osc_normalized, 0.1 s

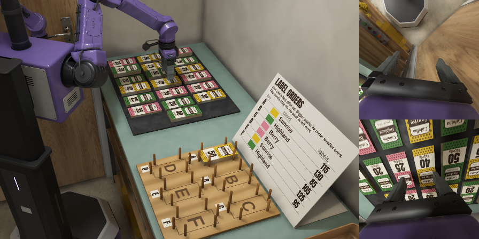R 423 -403 940, -1 -1 -100, 79 61 -2, 69. L 310 130 935, 0 0 -100, 26 97 0, 94. Base. Camera -955 -916 1831, 75 25 -62, 32 -95 0

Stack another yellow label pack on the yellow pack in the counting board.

[0.010, 0.009, -0.026, 0.000, 0.000, 0.000, -0.47, 0.000, 0.000, 0.000, 0.000, 0.000, 0.000, -1.00, 0.000, 0.000, 0.000]
